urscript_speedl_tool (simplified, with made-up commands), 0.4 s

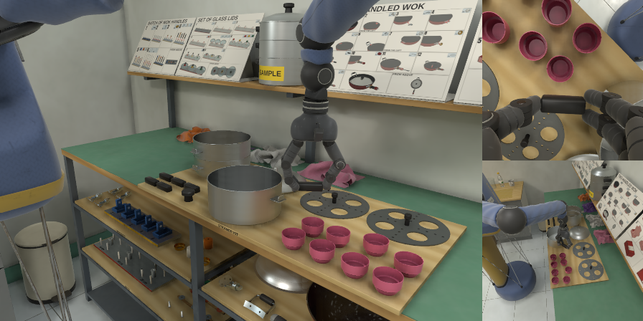R 175 336 863, 0 100 0, -99 0 11, 56, tips 0 -40 177, 15 39 178, -15 39 178. Camera 473, 0 31 95, 100 0 0

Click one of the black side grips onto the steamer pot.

speedl(in_tool([-0.015, 0.137, -0.042, 0.01, 0.01, -1.67]), a=5)
rq_move(186)
set_thumb([0.000, 0.000, 0.000])
set_index([0.000, 0.000, 0.000])
set_middle([0.000, 0.000, 0.000])
